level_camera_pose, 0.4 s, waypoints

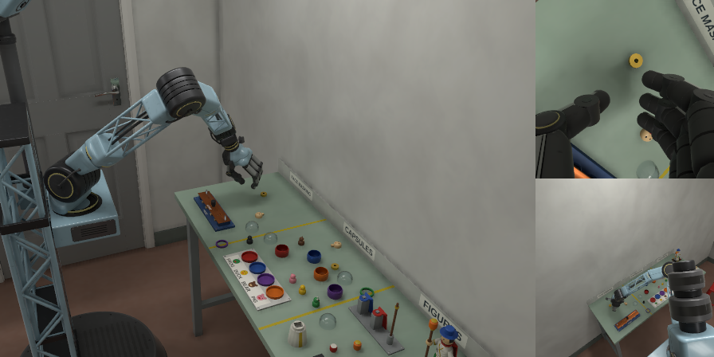R -57 1034 1905, 34 91 22, 91 -26 -33, 37, tips 0 -31 176, 30 29 178, 0 29 178, -30 29 178. Base. Camera 1138, 1 47 88, 100 -2 0
R486759726534591522591474467037t500500500i500500500m500500500r500500500 B500500500

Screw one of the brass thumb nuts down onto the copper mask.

R501762737502600500600498498036
